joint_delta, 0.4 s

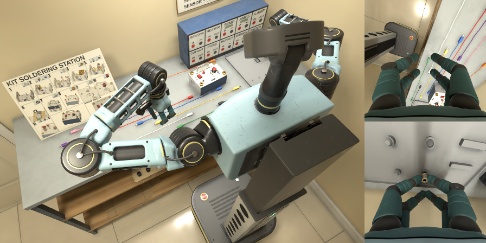R joints 79 58 -95 58 74 -73 -4, 544 -546 36, 5 -30 -95, 99 17 0, 6, tips 19 -12 130, 19 10 130, -19 6 130, -19 -5 130. L joints 141 77 -121 143 -69 93 84, 295 239 220, 0 0 -100, 94 34 0, 21, tips 18 18 131, 19 -19 131, -19 -19 131, -19 19 131. Torso joints 670. Base. Camera -211 353 963, 51 -20 -84, -43 -90 -5

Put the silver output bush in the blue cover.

R549526518541492435495494t500510496i500484492m500484492r500516491 L500501500500500500500500i500500500m500501500r500500500 B500500500
